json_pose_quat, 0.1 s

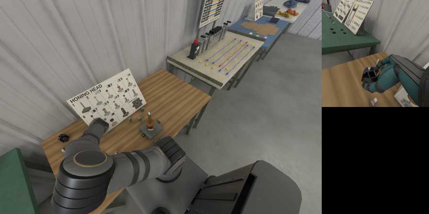R 400 253 144, -21 40 -89, 88 47 1, 27, tips 12 12 104, 13 66 105, 5 37 53. Base. Camera -8 107 762, 42 -43 -79, -72 -70 0
{"arm": {"position": [0.400, 0.253, 0.144], "rotation": [0.198, -0.502, -0.833, -0.123], "gripper": 0.027, "thumb": [0.012, 0.012, 0.104], "index": [0.013, 0.066, 0.105], "middle": [0.005, 0.037, 0.053]}, "base": [0.000, 0.000, 0.000]}

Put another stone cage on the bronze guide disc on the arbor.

{"arm": {"position": [0.390, 0.210, 0.218], "rotation": [0.200, -0.488, -0.842, -0.115], "gripper": 0.012, "thumb": [0.015, 0.034, 0.099], "index": [0.015, 0.043, 0.100]}}
